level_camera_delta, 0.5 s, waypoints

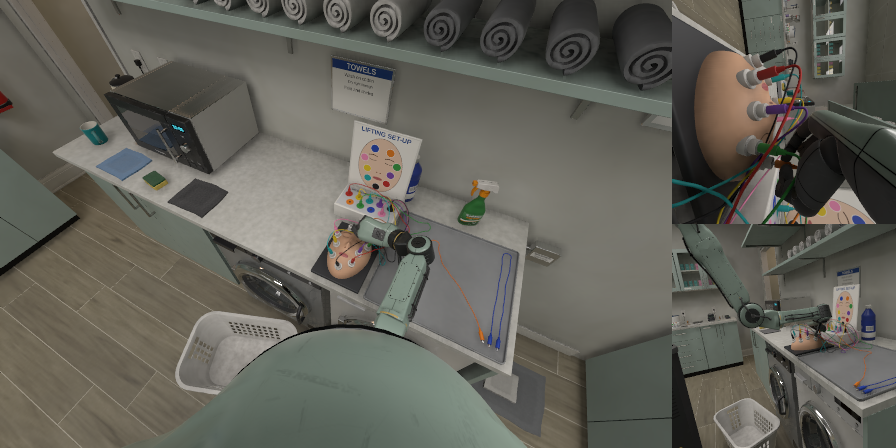R 112 805 599, -3 64 77, -96 -22 15, 0, tips 19 46 128, 25 69 133, 8 54 76, -14 52 67. Base. Camera 912, 0 79 61, 100 0 0

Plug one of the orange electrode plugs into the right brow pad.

R496517496499500500501t506523486i505475482m500500501r500500500
